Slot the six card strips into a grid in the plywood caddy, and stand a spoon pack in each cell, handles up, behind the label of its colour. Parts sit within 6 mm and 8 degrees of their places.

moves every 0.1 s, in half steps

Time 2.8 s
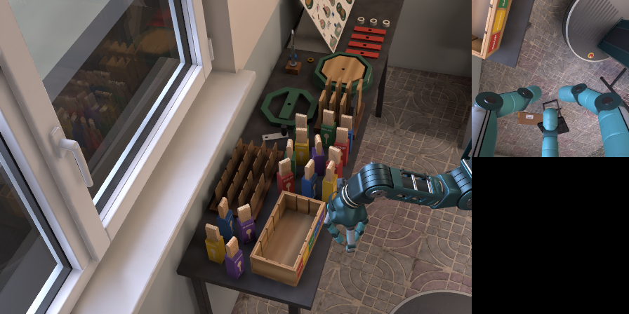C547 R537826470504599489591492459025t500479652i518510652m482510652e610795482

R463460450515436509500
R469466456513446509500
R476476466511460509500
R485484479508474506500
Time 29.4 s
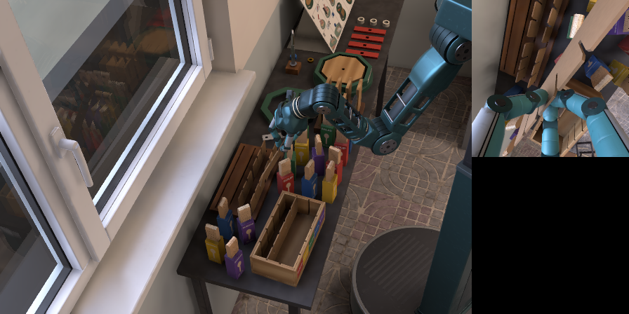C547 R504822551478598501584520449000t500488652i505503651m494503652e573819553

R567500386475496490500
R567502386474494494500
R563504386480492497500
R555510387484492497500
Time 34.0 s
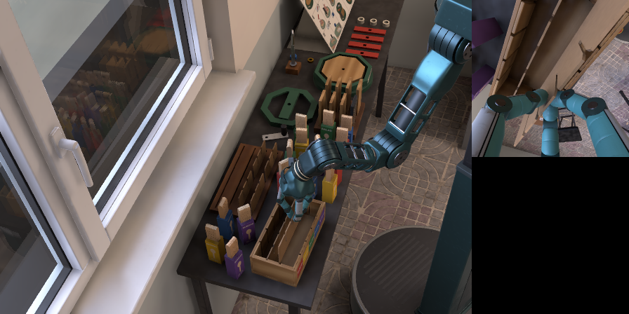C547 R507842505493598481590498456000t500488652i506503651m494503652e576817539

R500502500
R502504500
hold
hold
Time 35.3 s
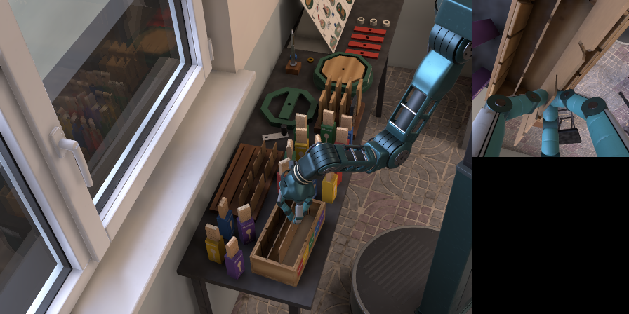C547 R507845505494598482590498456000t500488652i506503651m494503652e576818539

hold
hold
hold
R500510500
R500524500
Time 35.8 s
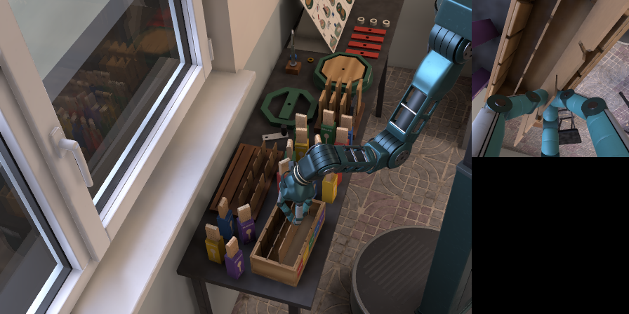C547 R507846505494598482590498456000t500488652i506503651m494503652e577818540

R500540500498500502500
R500550502
R500556502
R500552500
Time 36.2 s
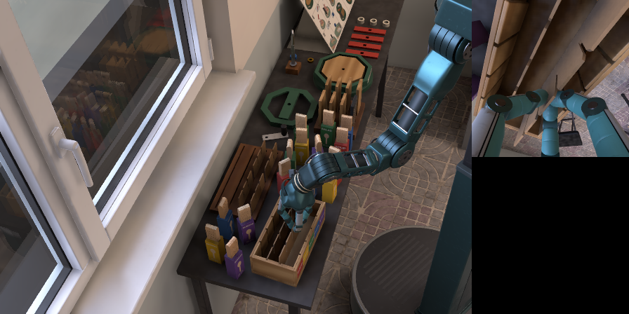C547 R507856505493598481590498457000t500488652i506503651m494503652e580820542

R502540500
R500524500
R500510500
hold
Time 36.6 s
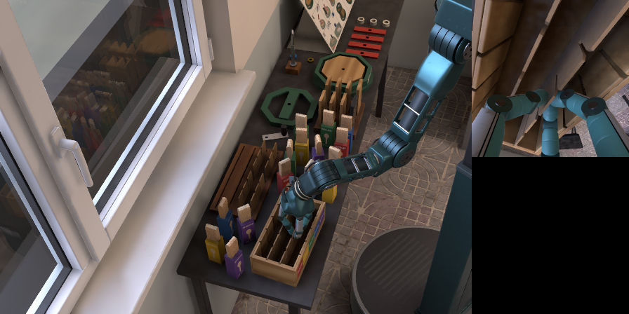C547 R507862505493598481590498457000t500488652i506503651m494503652e581821543

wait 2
Rt500505498i494497497m507496496
R500498500t500500501i499500500m501500500
Rt500499500i501500500m499500500
Rt500499499i501501499m499501499
Rt500498499i502501499m499501499
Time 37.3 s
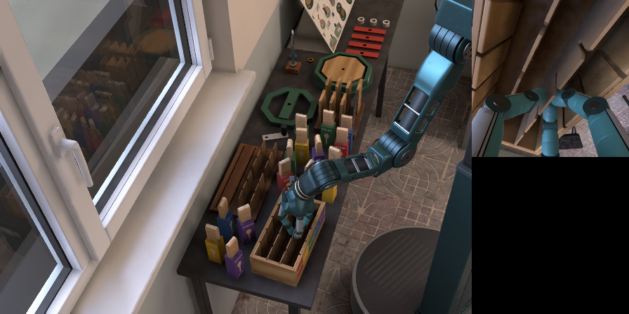C547 R507862505493598481590498456004t500486652i507504651m492505653e581821543

Rt500498500i502501500m498501500
Rt500492500i509505501m490506500
Ri510506501m490506500
Rt500496500
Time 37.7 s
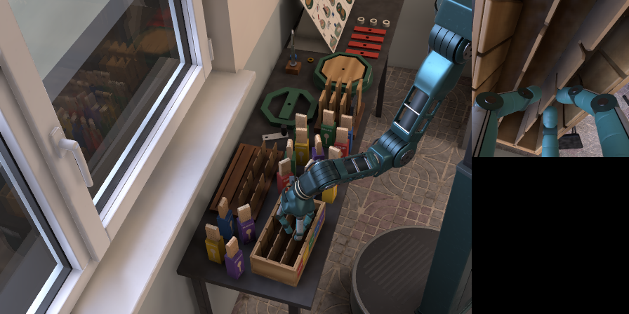C547 R507862505493598481590498456022t500478652i516509652m484509652e581821543

hold
R500492500
R500476500
R496452508500506498500
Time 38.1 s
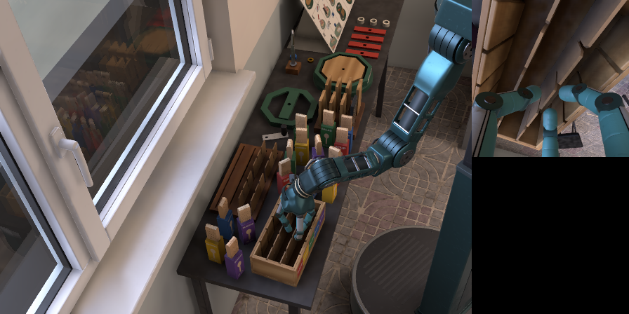C547 R507859505493598481590498456026t500478652i518510652m481511653e581821542

R491428521502516496500
R477432551504528492500
R461458584505540486500
R449486607507550484500
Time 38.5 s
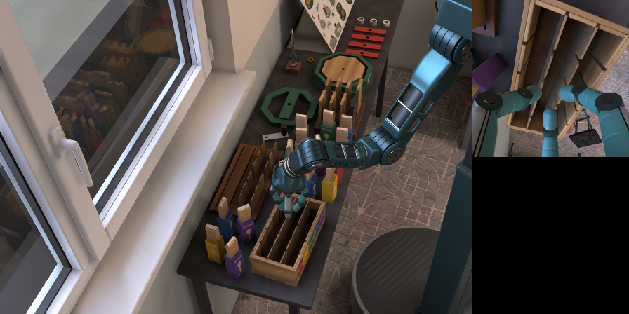C547 R501847518496599485577494437026t500479652i518511652m481511653e573817542

R447496617509556485500
R447500617511558487500
R449498615511558487500
R449500613511554487500
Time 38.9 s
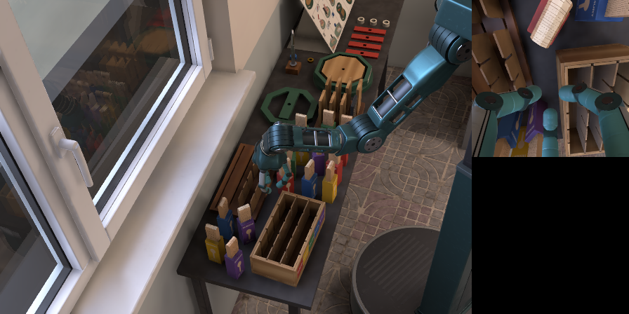C547 R490847542502600492544492411026t500479652i518511652m481511653e560809547

R449504611511548489500
R458516596510540493500
R470532566508530496500
R484540535504518498500
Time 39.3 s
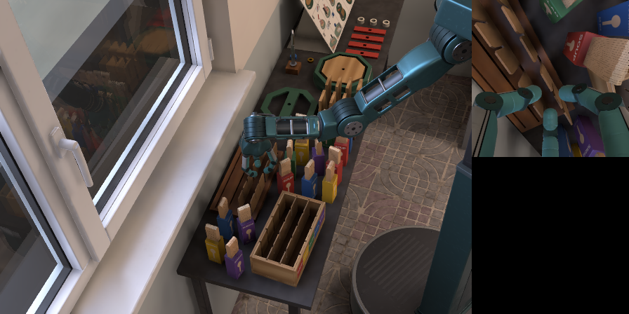C547 R483852560506600497519496402026t500479652i518511652m481511653e549798554

R495538512502510498500
R500526500502504500500
R500512498
hold
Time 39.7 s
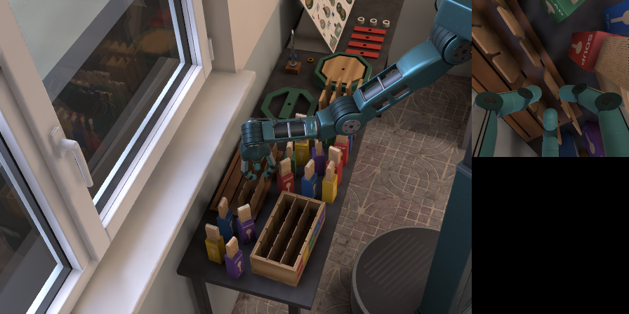C547 R482856561506600498516497401026t500479652i518511652m481511653e547796554

hold
hold
R502510500t500504500i496498500m504497500
R502520500
R502528500t500504500m505497500
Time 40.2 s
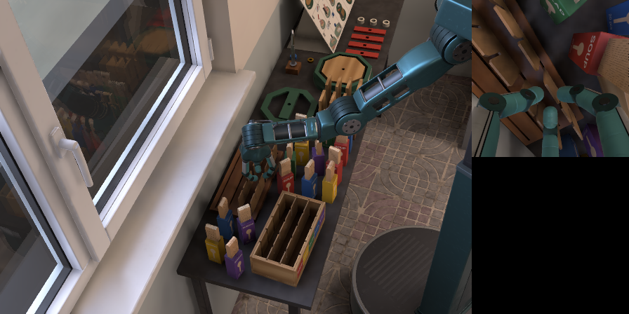C547 R482859561506600498516497401019t500482652i515509652m485509653e547797554

R500528502t500504500i496498500m505497500
R500522502t500504500i496498500m505497500
R500514500t500504500i496498500m505497499
Rt500504500i496498500m505497499
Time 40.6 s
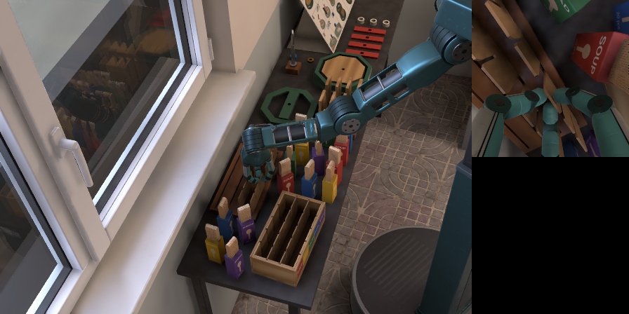C547 R482863561506600498516497401008t500487652i511507652m490506652e547796554

Rt500504500i496498500m505497500
Rt500504500i501500500m499500500
Rt500505500
Rt500505500i500500499
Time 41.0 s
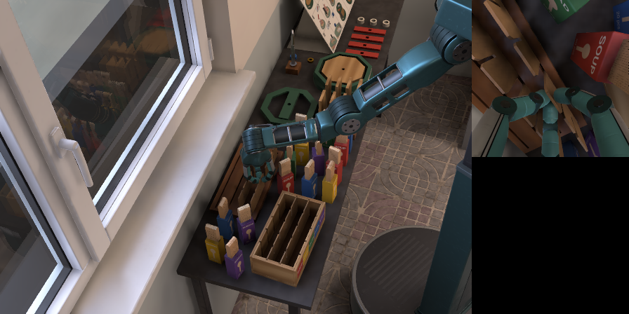C547 R482863561506600498516497401005t500492653i512507653m491505652e547796554

Rt500501499i498499499m501499499
Rt500503498i492496497m507496497
Rt500507496i487493493m512493494
R500498500t500510495i486492492m513492492
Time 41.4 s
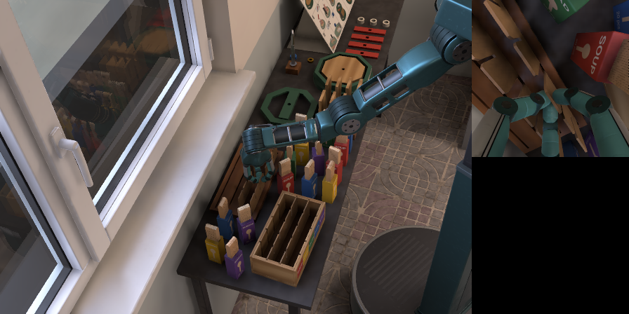C547 R482863561506600498516497401001t500493652i510506652m493504651e547796554

R500488500
R500472500502498500500i486492492m512493492
R500448500510492503500
R502426498520486507500
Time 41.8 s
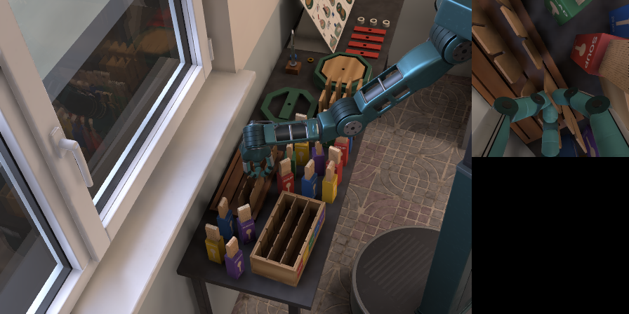C547 R482856561504600502520501402000t500493652i510506652m494504651e548798553

R504408494533476514500
R505398490543470517500
R512402473551464519500
R519416455555462521500
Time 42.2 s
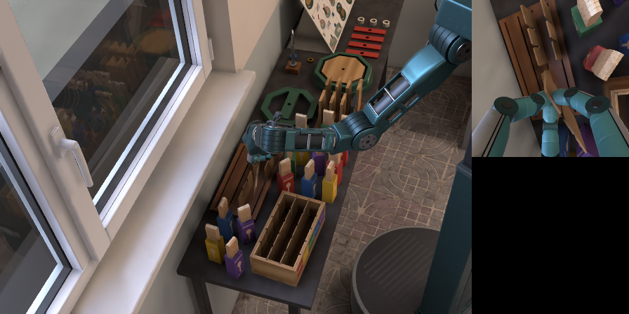C547 R483835558488594532539534414000t500493652i510506652m494504651e556805546

R528444436557460521500
R533466422557460521500
R535486414557458521500
R535498412557458523500
